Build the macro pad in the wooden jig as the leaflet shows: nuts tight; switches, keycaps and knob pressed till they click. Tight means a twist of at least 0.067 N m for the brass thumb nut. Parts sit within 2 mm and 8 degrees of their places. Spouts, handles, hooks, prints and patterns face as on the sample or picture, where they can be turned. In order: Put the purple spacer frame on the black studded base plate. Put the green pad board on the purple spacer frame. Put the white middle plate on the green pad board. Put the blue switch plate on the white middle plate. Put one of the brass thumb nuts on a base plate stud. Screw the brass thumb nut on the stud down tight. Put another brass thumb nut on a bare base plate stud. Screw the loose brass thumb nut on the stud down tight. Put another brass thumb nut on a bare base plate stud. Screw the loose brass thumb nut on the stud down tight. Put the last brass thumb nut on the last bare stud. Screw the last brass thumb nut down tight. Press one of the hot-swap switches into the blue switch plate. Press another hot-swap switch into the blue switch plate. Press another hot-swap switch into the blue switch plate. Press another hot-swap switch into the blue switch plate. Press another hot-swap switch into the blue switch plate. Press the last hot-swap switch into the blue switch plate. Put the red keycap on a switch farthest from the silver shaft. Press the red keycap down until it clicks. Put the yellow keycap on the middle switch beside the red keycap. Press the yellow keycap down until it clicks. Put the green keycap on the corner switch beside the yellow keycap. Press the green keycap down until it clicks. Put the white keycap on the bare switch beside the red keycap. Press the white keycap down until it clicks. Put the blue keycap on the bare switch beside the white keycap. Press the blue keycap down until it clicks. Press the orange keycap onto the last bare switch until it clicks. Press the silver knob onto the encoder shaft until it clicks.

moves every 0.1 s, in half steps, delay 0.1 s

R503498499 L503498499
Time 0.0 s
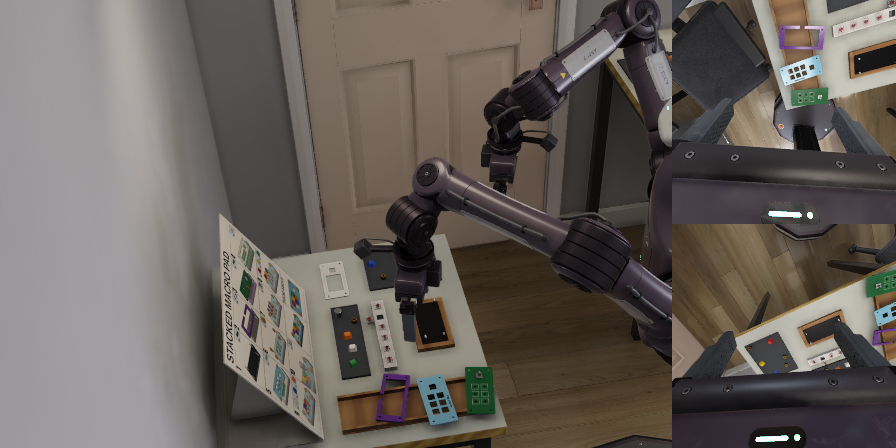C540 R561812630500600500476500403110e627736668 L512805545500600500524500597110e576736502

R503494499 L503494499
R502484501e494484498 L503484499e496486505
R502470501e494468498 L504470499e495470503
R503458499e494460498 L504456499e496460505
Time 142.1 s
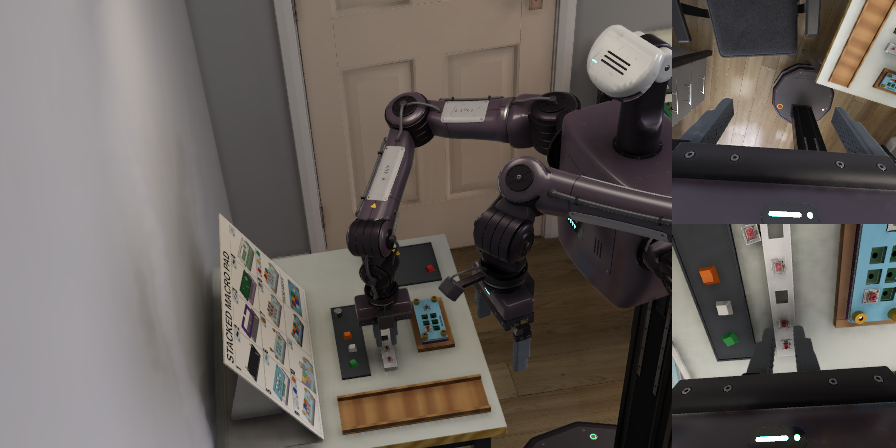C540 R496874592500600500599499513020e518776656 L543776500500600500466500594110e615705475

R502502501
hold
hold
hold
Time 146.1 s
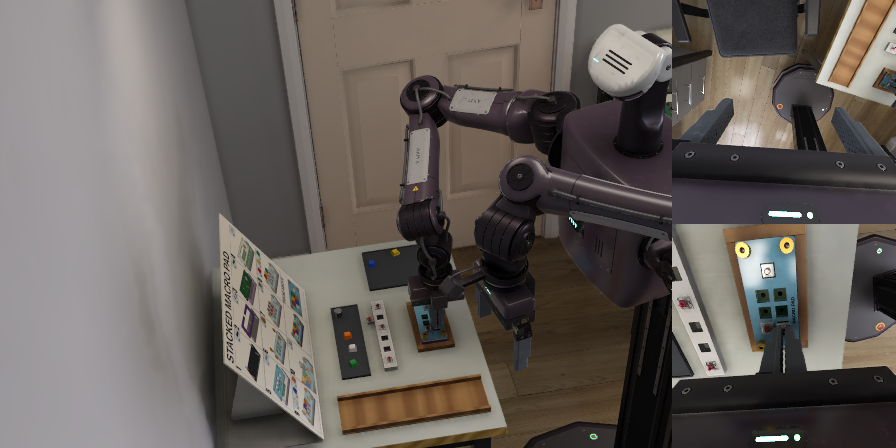C540 R524873603500600500599500512003e527776671 L543775500500600500466500594110e615705475

R502506501
R502508501
R502506501
hold
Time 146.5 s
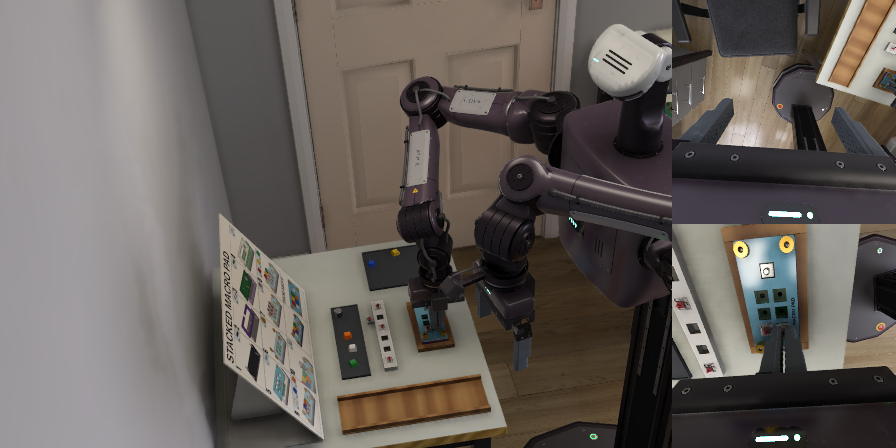C540 R524874603500600500599500512003e527777671 L543775500500600500466500594110e615705475

hold
R502498501
R502494501
hold
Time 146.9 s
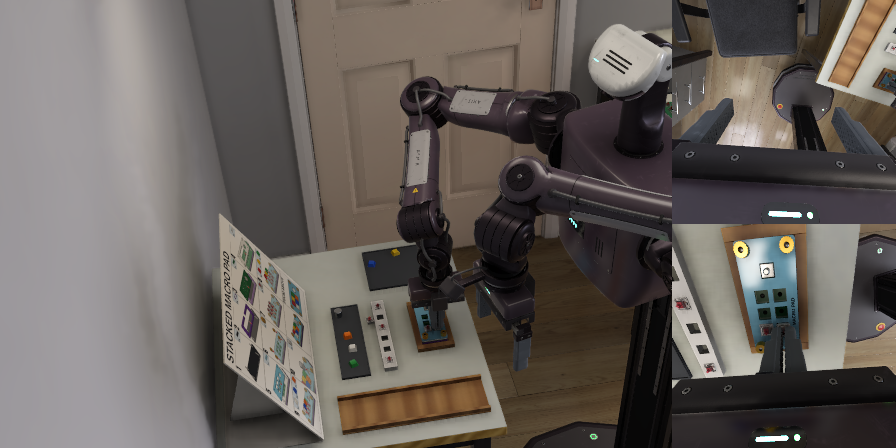C540 R524874603500600500599500512003e526777671 L543776500500600500466500594110e615705475

R503498499
R503504499
R502508501
hold
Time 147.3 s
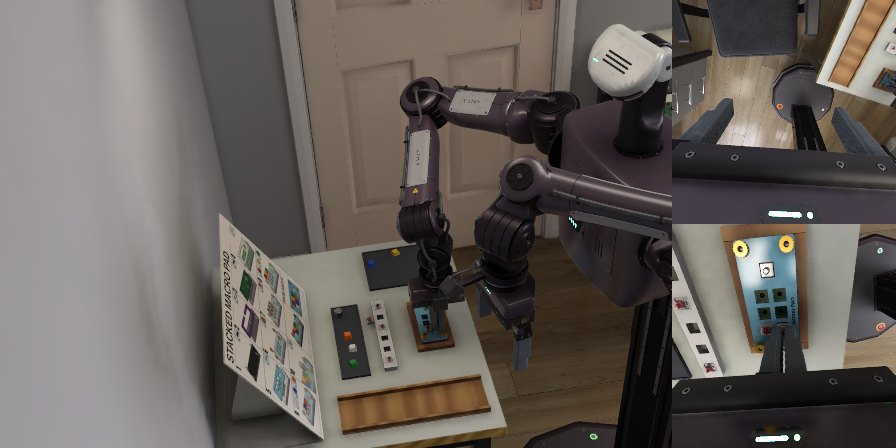C540 R524874603500600500599500512003e526777670 L543775500500600500466500594110e615705475

hold
hold
R502498501
R502494501
hold
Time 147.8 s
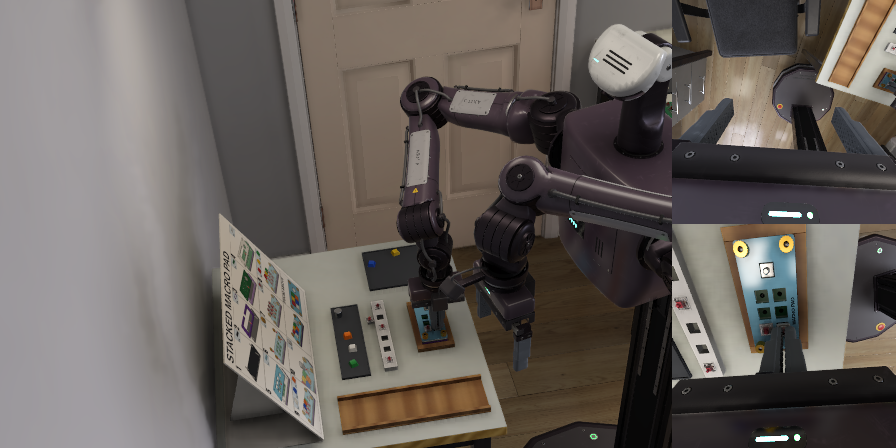C540 R524874603500600500599500512003e527777671 L543776500500600500466500594110e615705475

R503498499
R503504499
R502508501
hold
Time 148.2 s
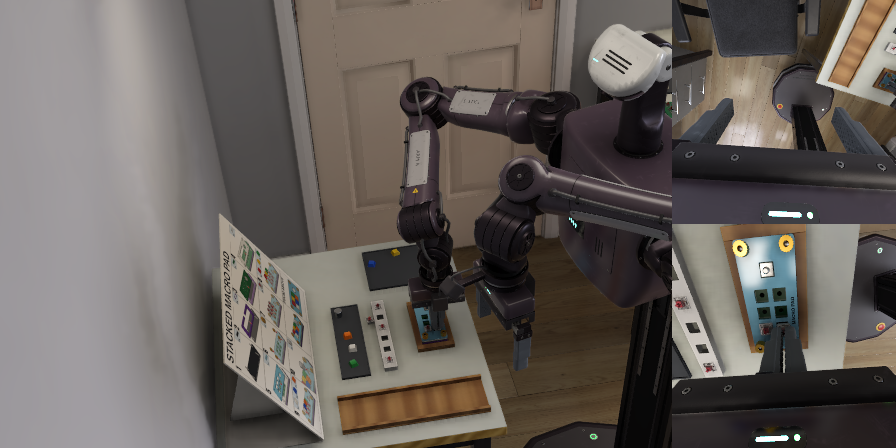C540 R524874602500600500599500512003e526777670 L543775500500600500466500594110e615705475

hold
hold
R502498501
R502494501
hold
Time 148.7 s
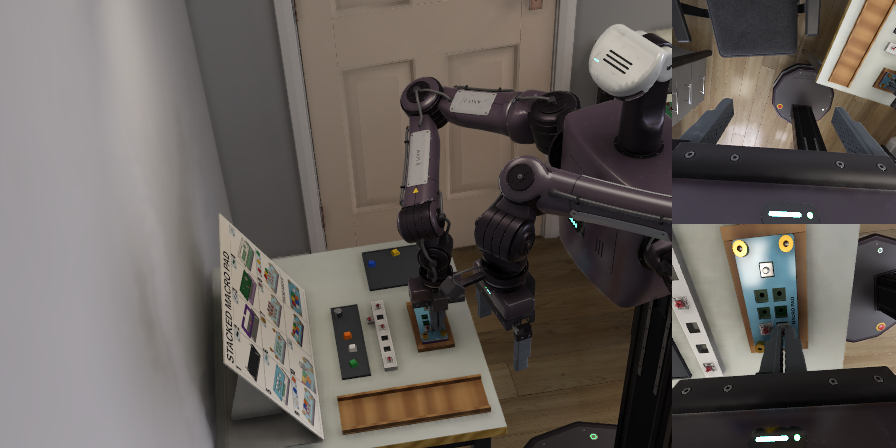C540 R524874603500600500599500512003e527777671 L543775500500600500466500594110e615705475

R503500499
R503504499
R503506499
R502504501
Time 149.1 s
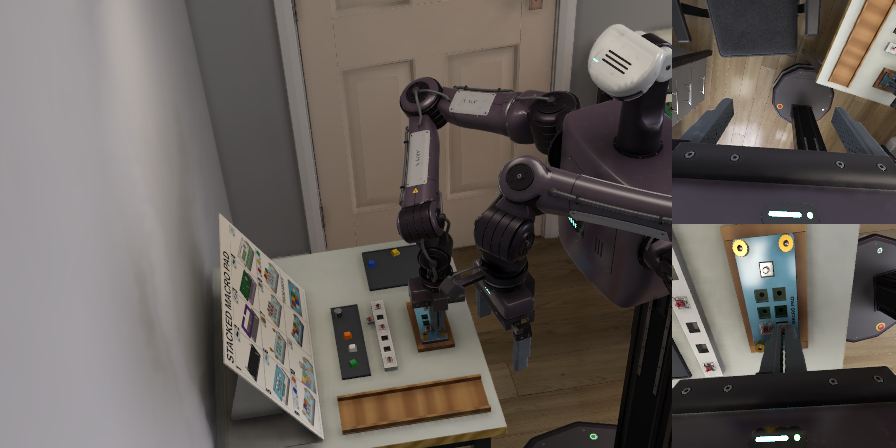C540 R524874602500600500599500512003e526777670 L543775500500600500466500594110e615705475

hold
hold
R502498501
R502494501
hold
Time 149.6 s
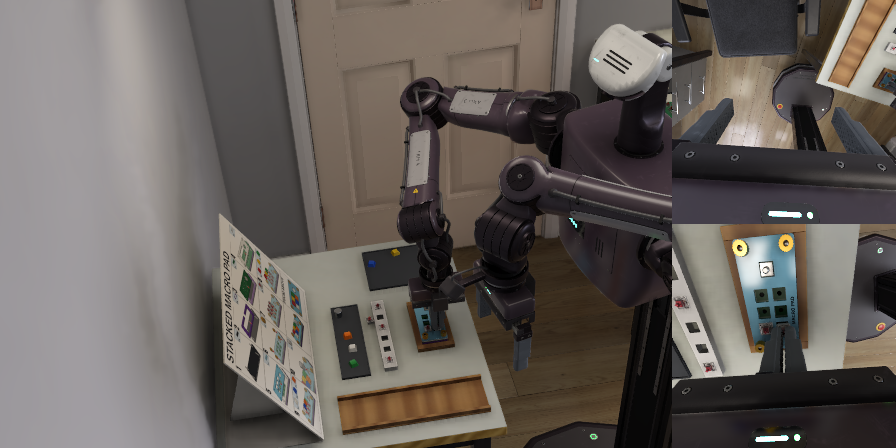C540 R524874602500600500599500512003e526777670 L543775500500600500466500594110e615705475

R503500499
R504504499
R504506501
R502504501
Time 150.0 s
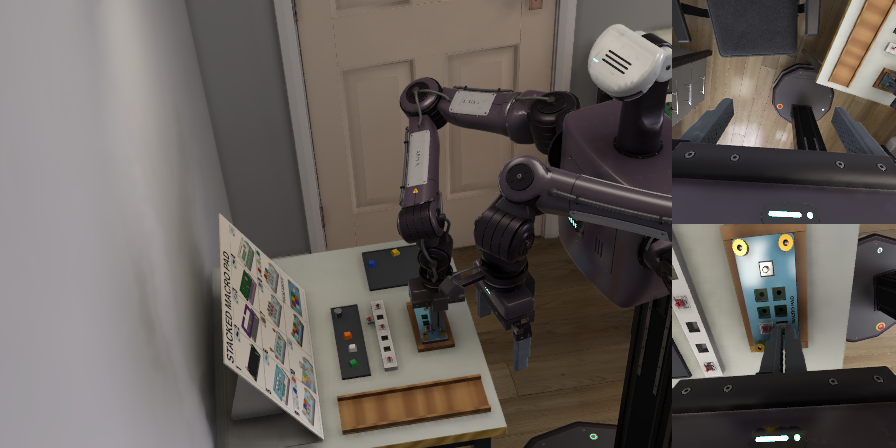C540 R524874602500600500599500512003e526777670 L543775500500600500466500594110e615705475

hold
hold
R499500502
R499496504
hold
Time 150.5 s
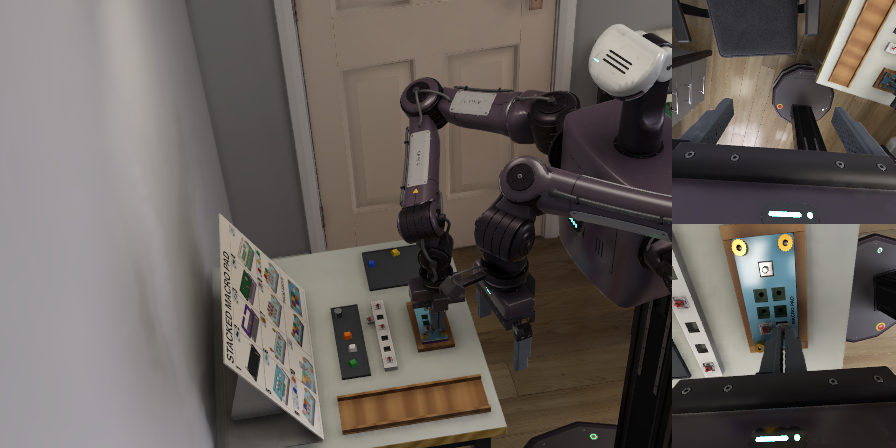C540 R524874602500600500599500512003e527777670 L543775500500600500466500594110e615705475

R502496501
R503498499
R503502499
R502504501
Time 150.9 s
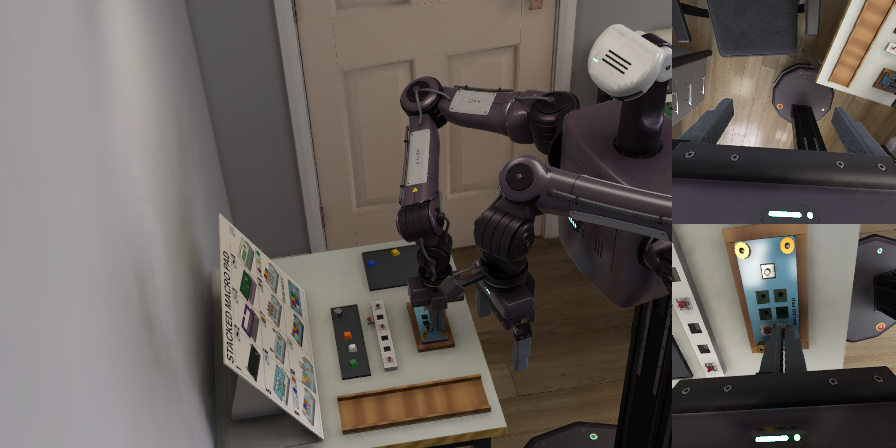C540 R524874603500600500599500512003e527777671 L543775500500600500466500594110e615705475

R502504501
R502504501
hold
hold
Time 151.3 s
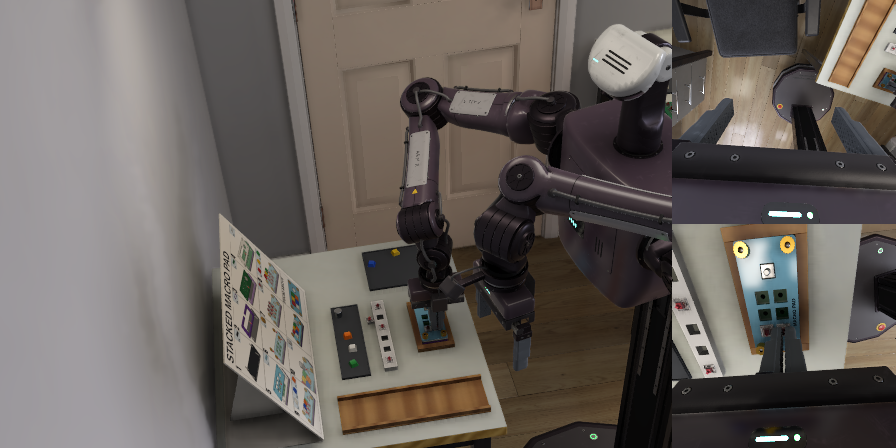C540 R523875603500600500599500512003e527777671 L543775500500600500466500594110e615705475

hold
R502502501
R502506501
R502508501
R502508501
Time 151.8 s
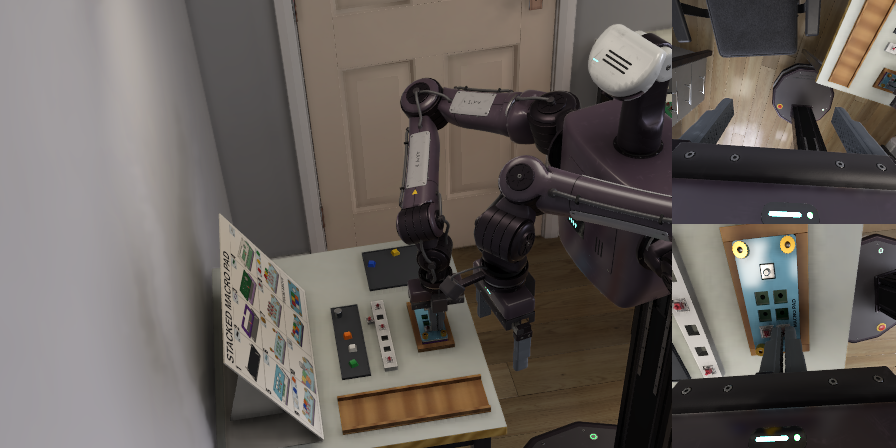C540 R523876603500600500599500512003e527778671 L543775500500600500466500594110e615705475

R502512501
R502514501e495500494
R502516501
hold
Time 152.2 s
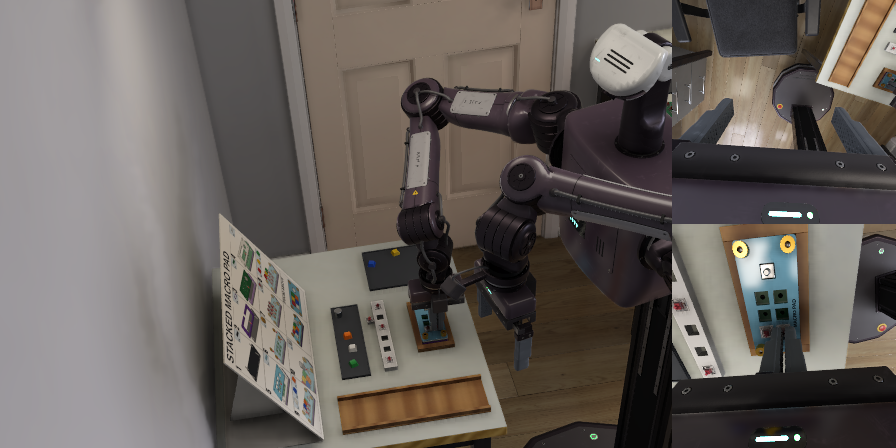C540 R523876603499600500599501512003e526777670 L543775500500600500467500594110e615705475

hold
R502506501
R502498501498500499510
R502498501498500499507
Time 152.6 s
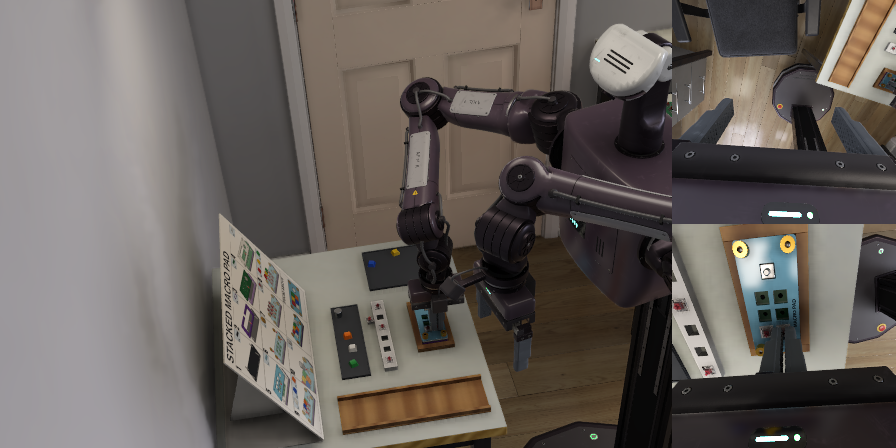C540 R523876603500600500599500512003e526777670 L543776500500600500466500594110e615705475

R502498501500500500500
hold
hold
R502498501
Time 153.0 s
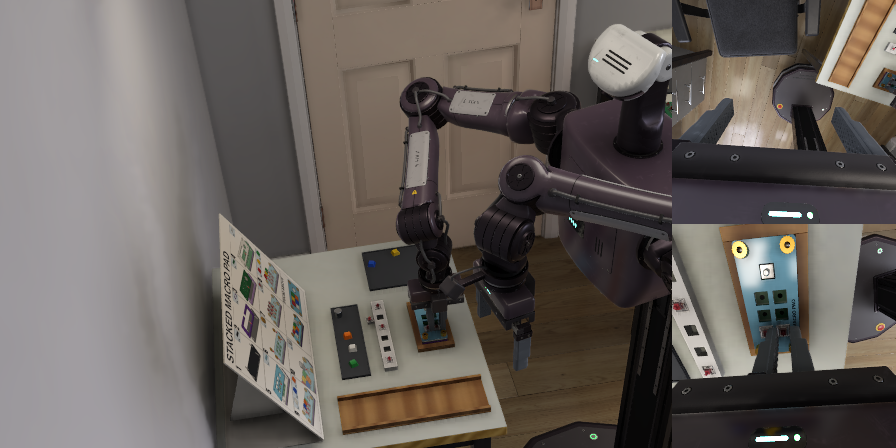C540 R524875603500600500599500512009e526777670 L543775500500600500466500594110e615705475

hold
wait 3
R500480500
R491462501500500500511
R460458508
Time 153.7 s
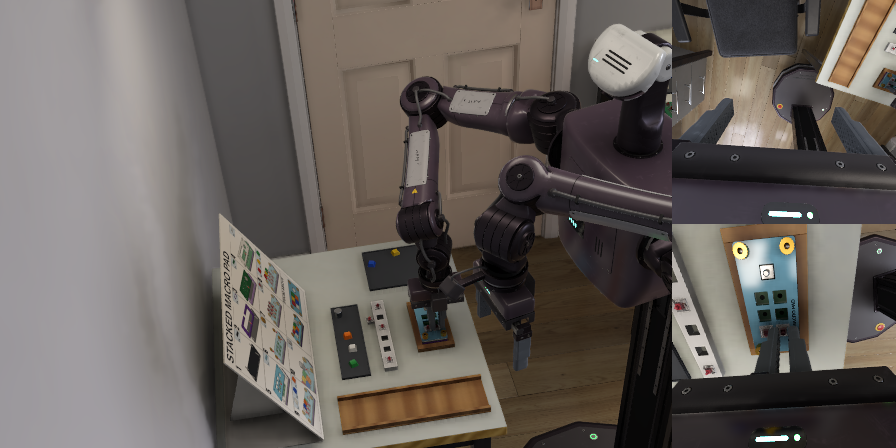C540 R523874603500600500599500512009e527776671 L543775500500600500466500594110e615705475

R424464514
R397480520
R390500522
R415526515500498500500e484502478
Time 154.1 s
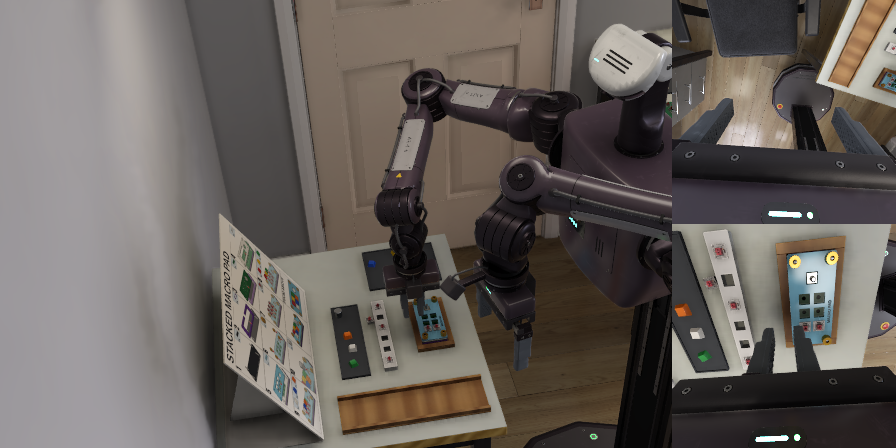C540 R508867606500600500599500512020e527773672 L543775500500600500466500594110e615705475

R449540509e484508476
R477536505
R497524501
R504512501
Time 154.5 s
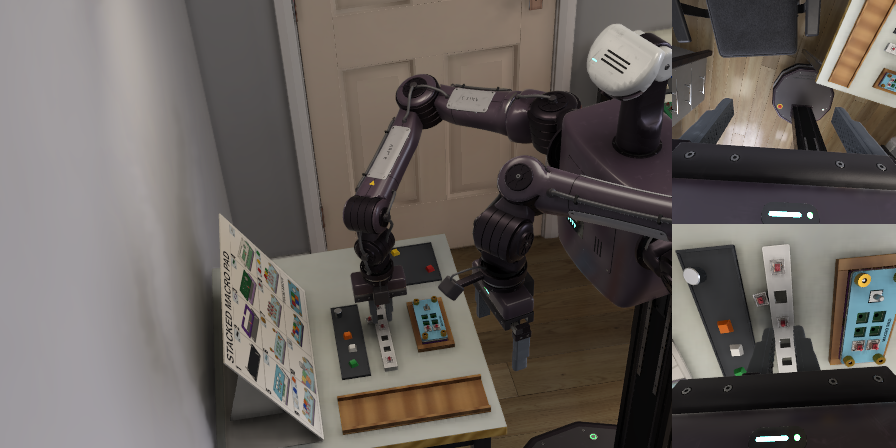C540 R494873608501600500599499513020e524774668 L543775500500600500466500594110e615705475

hold
hold
R503502499
R501506498499502502500
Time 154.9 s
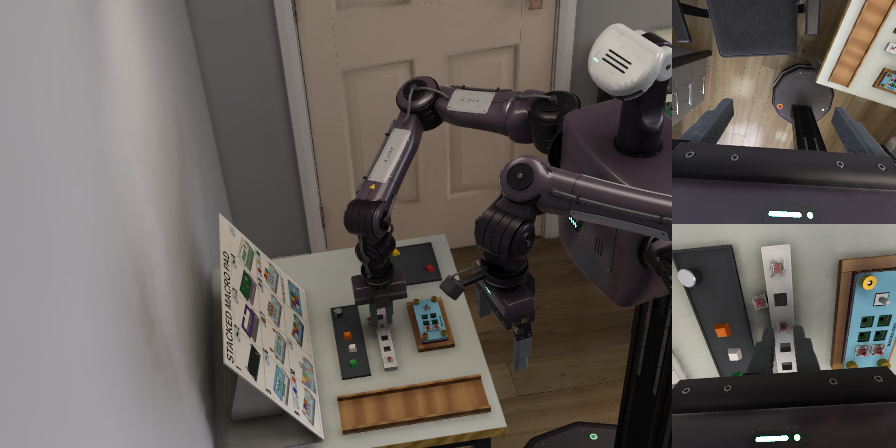C540 R494875608500600500599500513020e524775668 L543775500500600500466500594110e615705475

R502508501
R504510501
R502508501
R500506500
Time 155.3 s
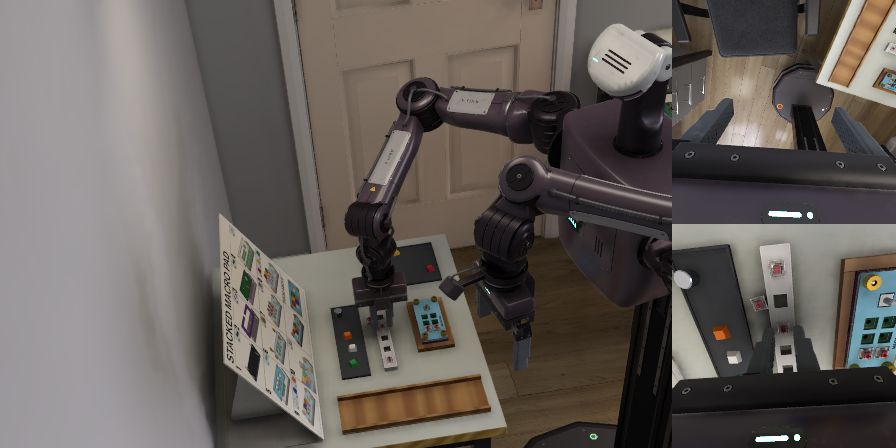C540 R494877608500600500599500512020e524775668 L543775500500600500466500594110e615705475

hold
hold
R503498499500500500480
hold
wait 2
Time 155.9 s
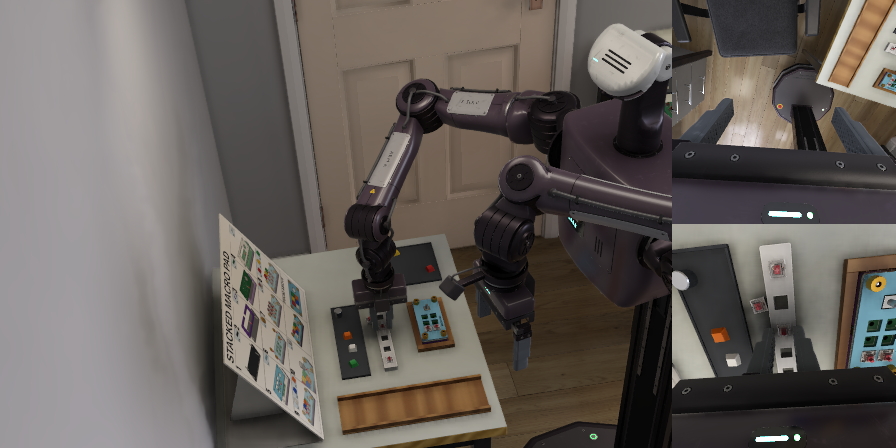C540 R494878608500600500599500512020e524776667 L543775500500600500466500594110e615705475

hold
hold
hold
hold
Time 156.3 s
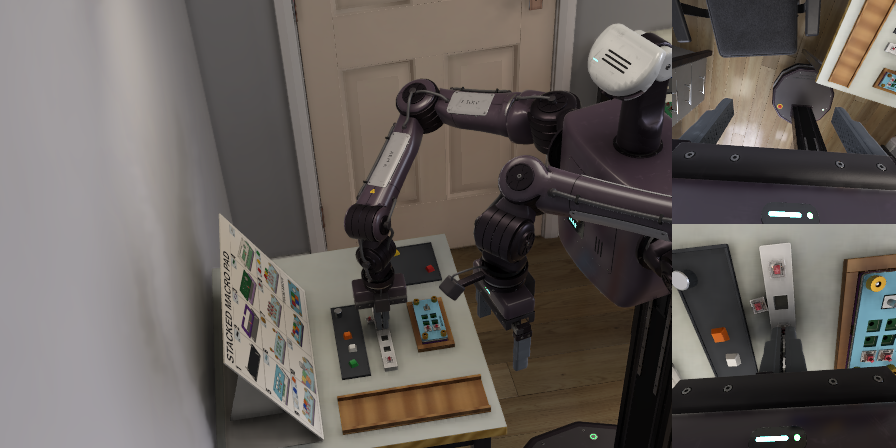C540 R494878608500600500599500512003e524776667 L543775500500600500466500594110e615705475

R503482499
R506464500
R521444498
R545438497
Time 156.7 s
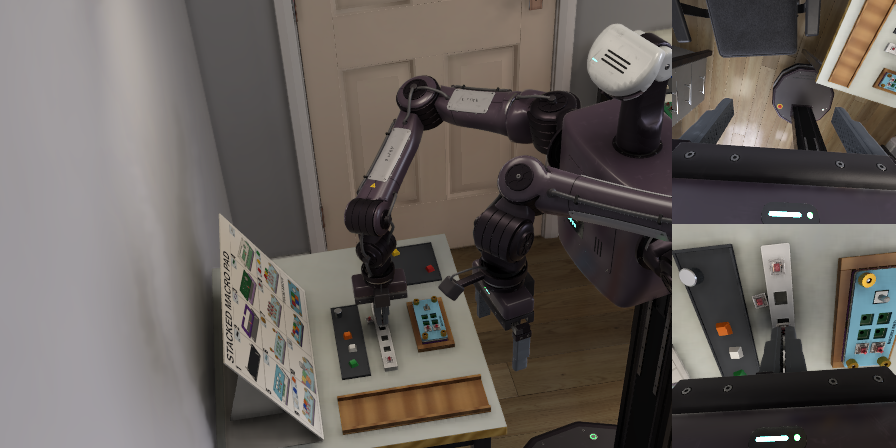C540 R495873608500600500599500512003e525774669 L543775500500600500466500594110e615705475

R579456496
R605486493
R590514493e506506506
R560532496
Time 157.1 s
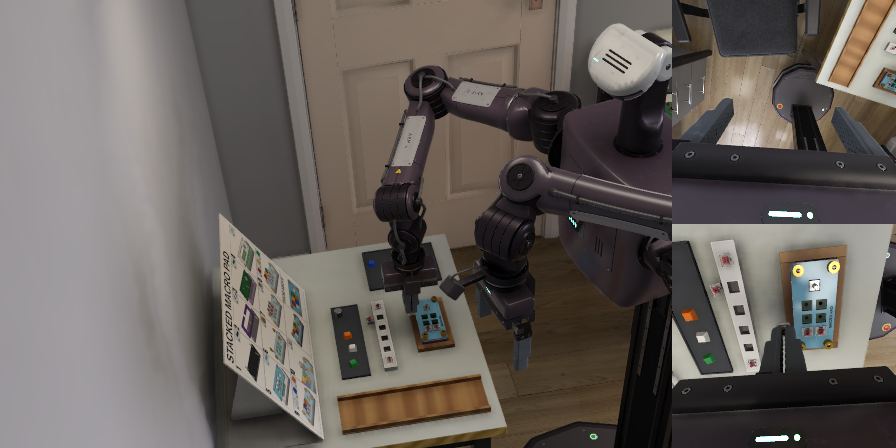C540 R510866607499600500599501512003e529772674 L543775500500600500466500594110e615705475

R530532497
R511524499
R502512501
hold
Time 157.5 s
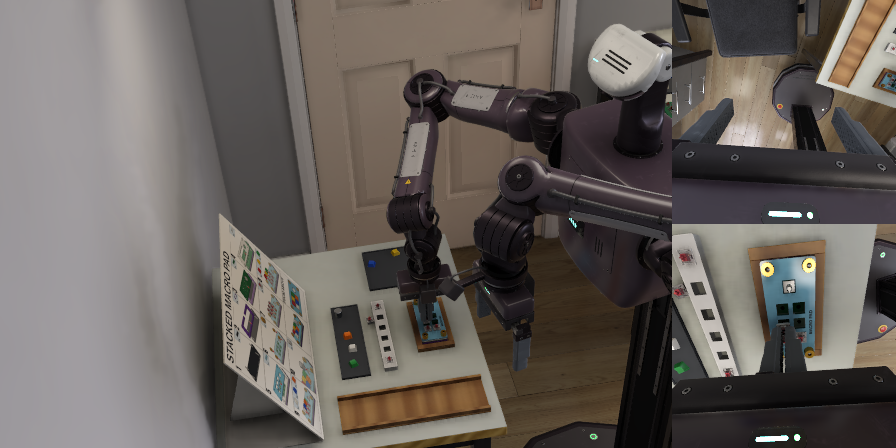C540 R518873607500600500599500512003e529775674 L543776500500600500466500594110e615705475

hold
hold
hold
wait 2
R502500501
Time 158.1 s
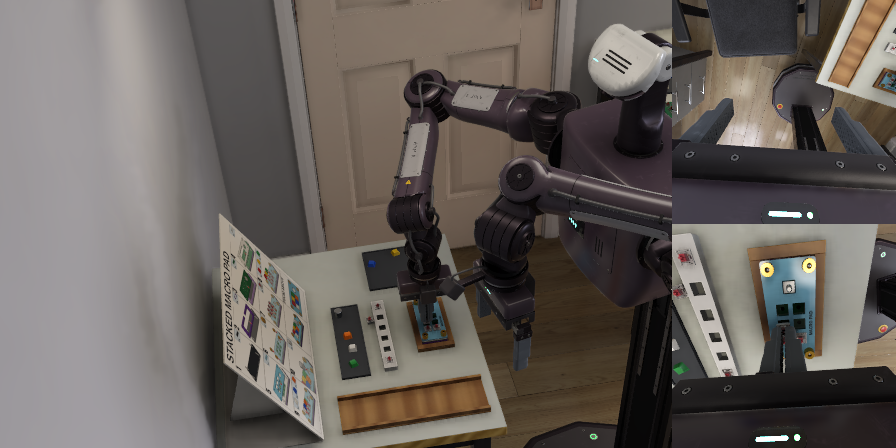C540 R518873607500600500599500512003e529775674 L543775500500600500466500594110e615705475

R502502501
R504504501
R502506501
R502508501
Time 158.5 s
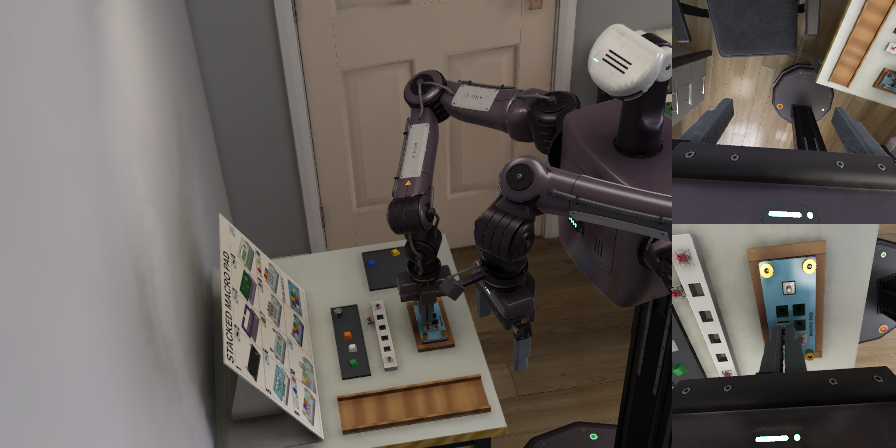C540 R518874607500600500599500512003e529775674 L543775500500600500466500594110e615705475

R503508499
R503504499
hold
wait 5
R501502498
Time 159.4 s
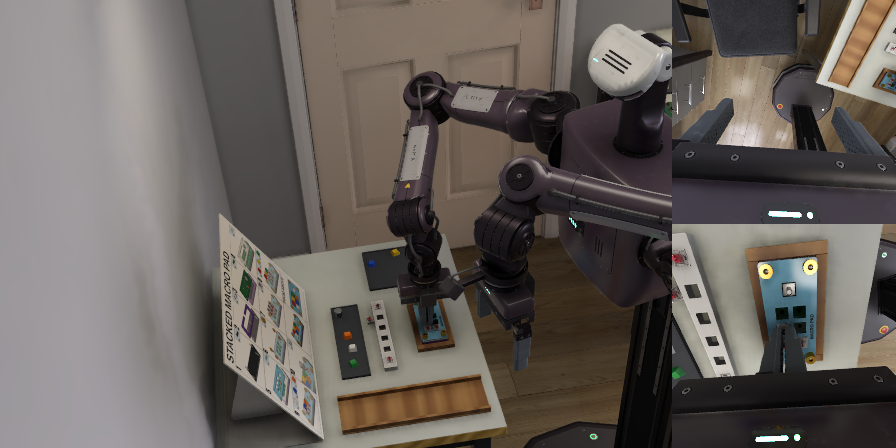C540 R518875607500600500599500512003e529776673 L543775500500600500466500594110e615705475

R501506498
R503508499
R503510499
R503512499
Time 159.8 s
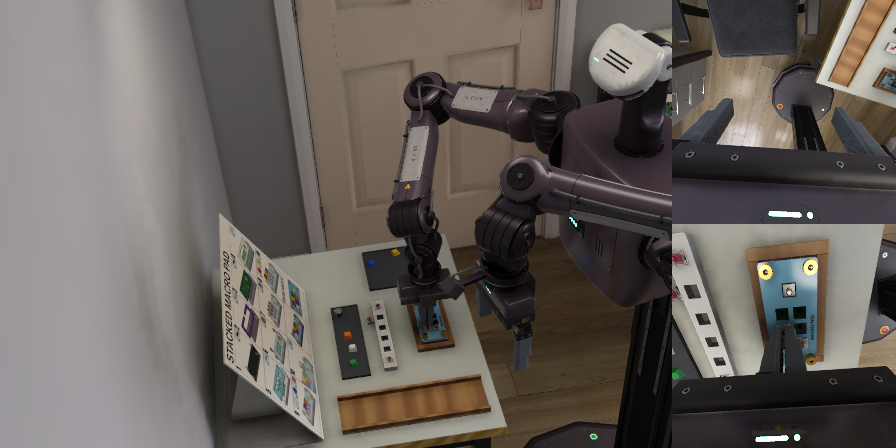C540 R518876607500600500599500512003e528776673 L543775500500600500467500594110e615705475

R503516499
hold
hold
R503506499
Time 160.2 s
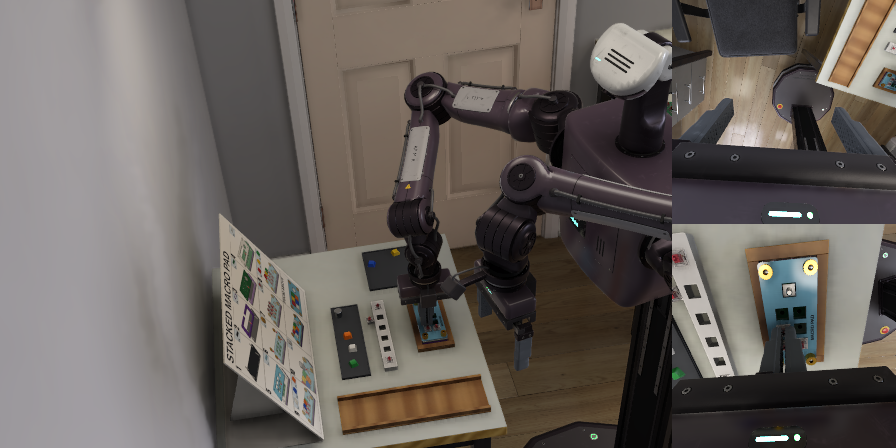C540 R518876607500600500599500512003e528776673 L543775500500600500466500594110e615705475

R503500499500500500510
R503498499500500500507
hold
hold
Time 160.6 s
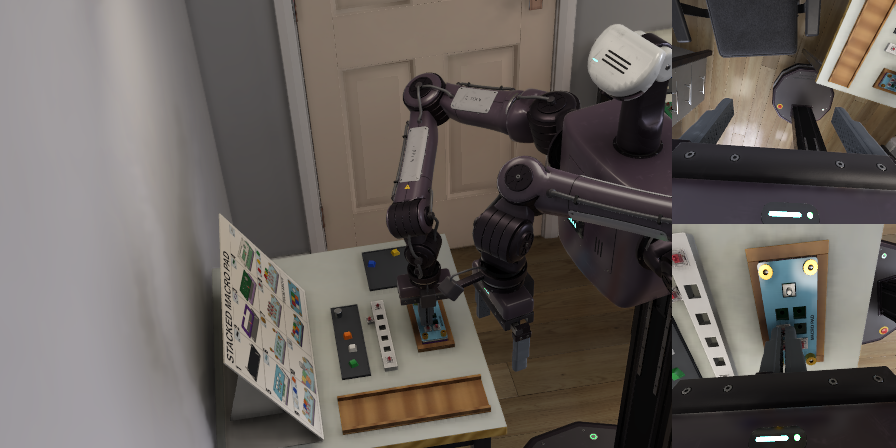C540 R518876607500600500599500512003e528776673 L543776500500600500466500594110e615705475

hold
hold
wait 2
R503484499
R497468495500500500511
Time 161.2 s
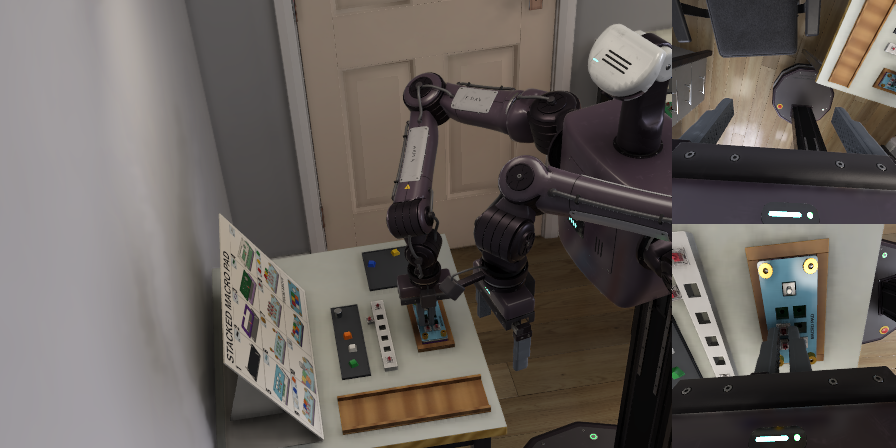C540 R518876607500600500599500512009e528776673 L543775500500600500466500594110e615705475

R483460480
R468460462
R447472441e457488442
R434490429
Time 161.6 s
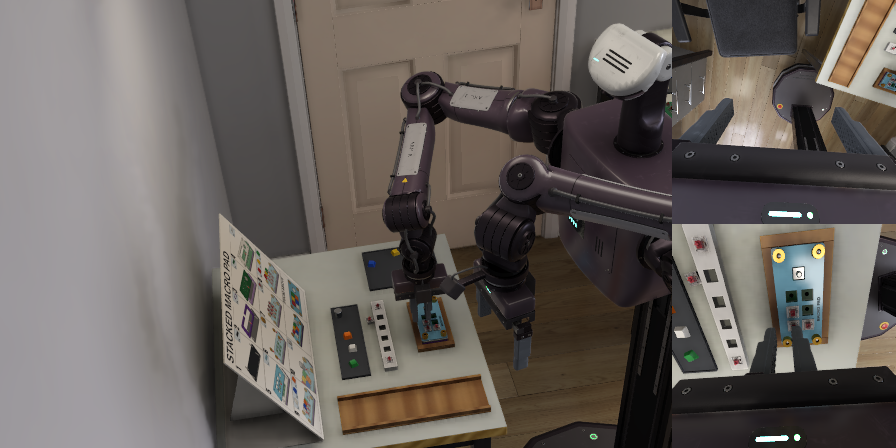C540 R514868602500600500599500512020e526774670 L543775500500600500466500594110e615705475

R433506426
R443516436
R465528459
R483534480
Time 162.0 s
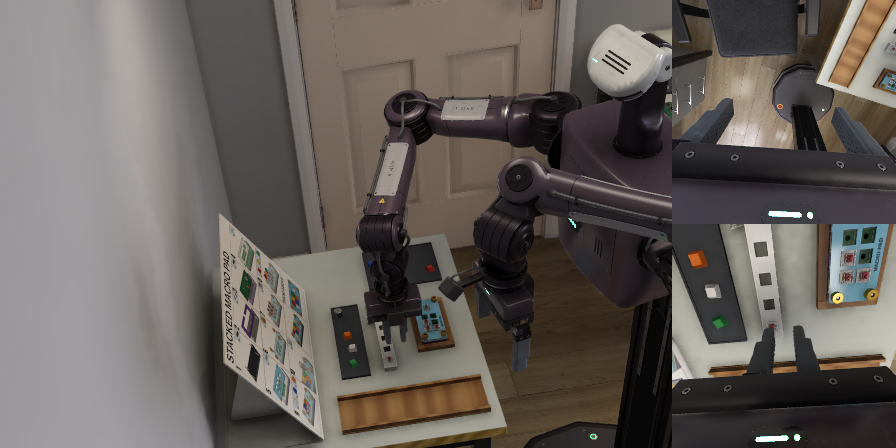C540 R500869587500600500599500512020e517775654 L543776500500600500466500594110e615705475

R495530494
R500520500
hold
R502502501
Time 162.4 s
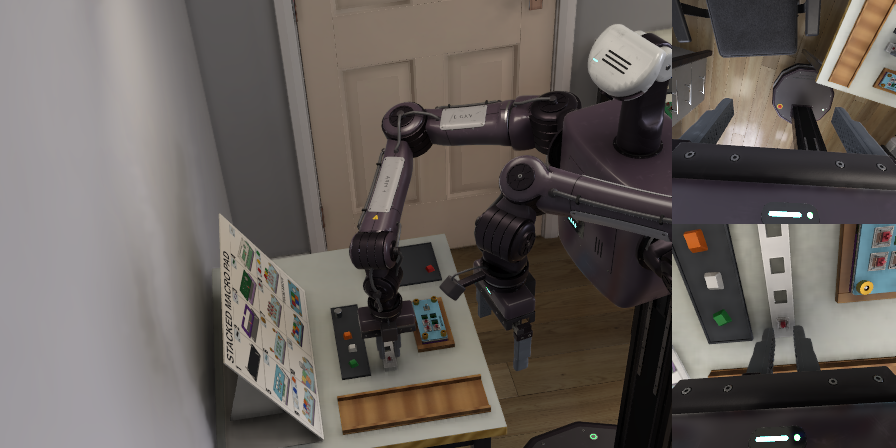C540 R497875584500600500599500512020e516778649 L543775500500600500466500594110e615705475

hold
hold
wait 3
R501498503
hold
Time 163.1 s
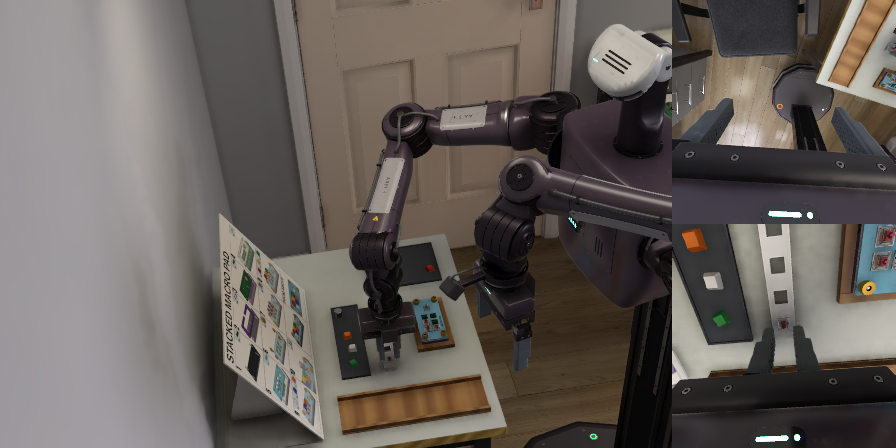C540 R497875584500600500599500512020e516778649 L543775500500600500466500594110e615705475

hold
hold
R504502501500498500500
R503506503
R501510503
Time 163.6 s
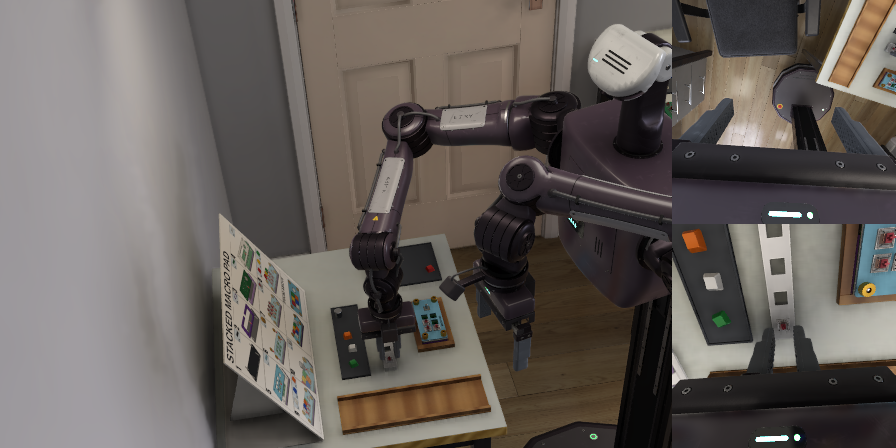C540 R497876584500600500599500513020e516778650 L543775500500600500466500594110e615705475

R502510501
R503508499
R502506501
hold
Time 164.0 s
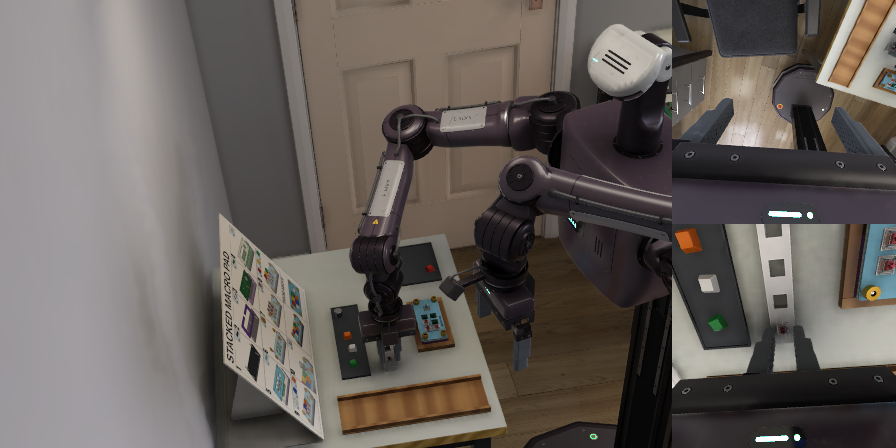C540 R497878584500600500599500513020e516779649 L543775500500600500466500594110e615705475

hold
R500498500500500500480
hold
hold
hold
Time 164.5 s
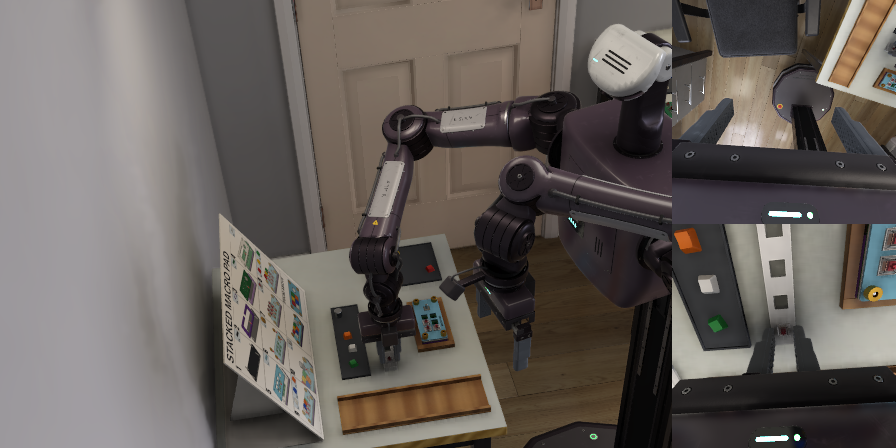C540 R497878584500600500599500513016e516779649 L543775500500600500466500594110e615705475

hold
hold
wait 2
R502484501
R505466504
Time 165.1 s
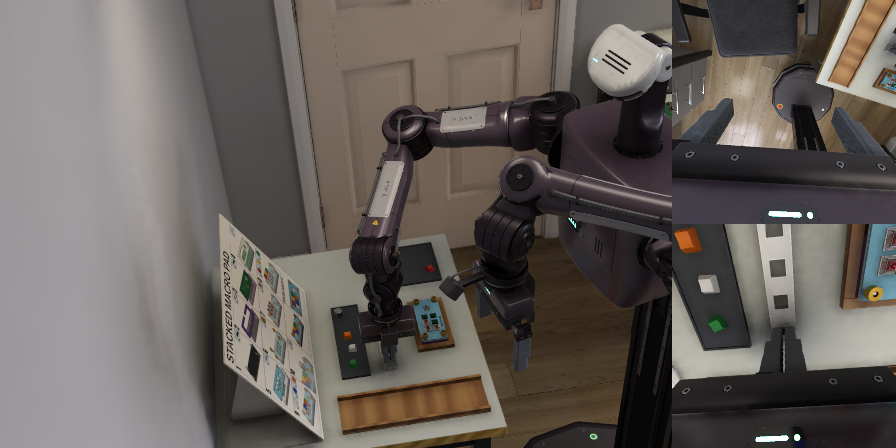C540 R497878584500600500599500513003e516779649 L543775500500600500466500594110e615705475

R513446511
R530440524e505468529
R554456547e514458549
R579478569e530472570
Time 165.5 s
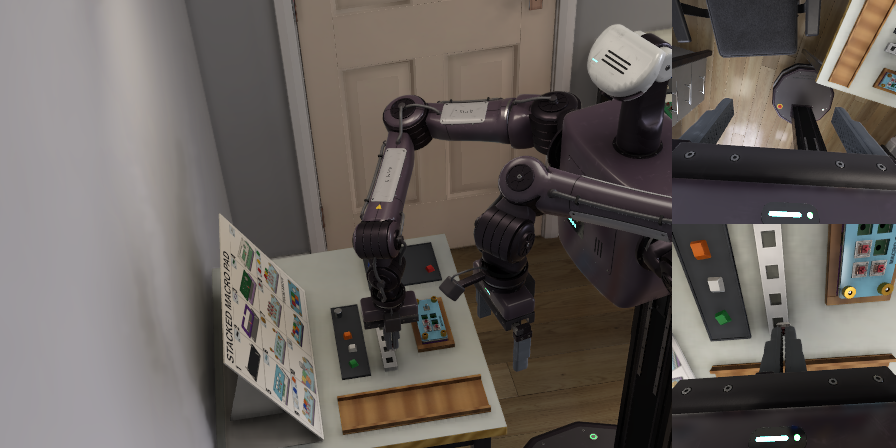C540 R500868587500600500599500513003e517774654 L543775500500600500466500594110e615705475

R589494577e542492578
R583506575e546500573
R562520555e535508547
R540532534e521512526
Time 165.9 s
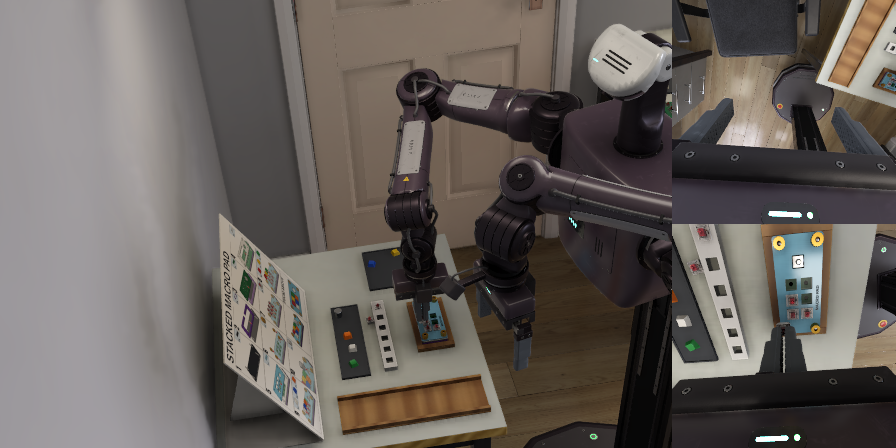C540 R518866603500600500599500513003e526771671 L543775500500600500466500594110e615705475

R520532515e507512504
R505522504e499506497
R502510501
hold
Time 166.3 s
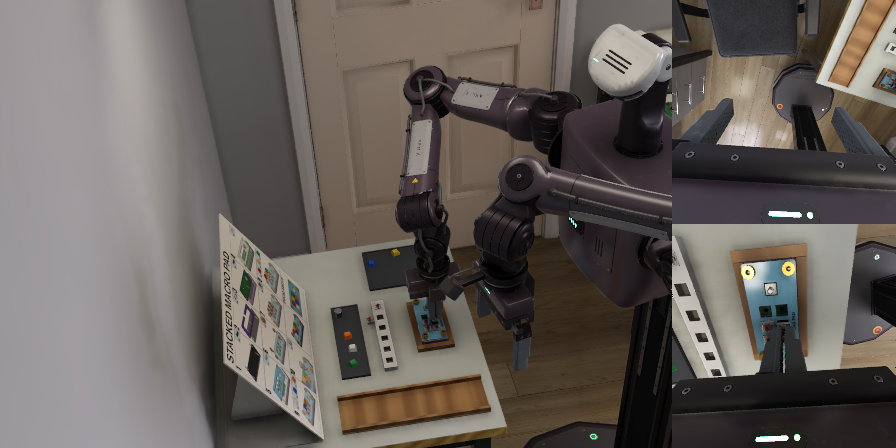C540 R523873607500600500599500513003e529773674 L543776500500600500466500594110e615705475

hold
hold
hold
hold
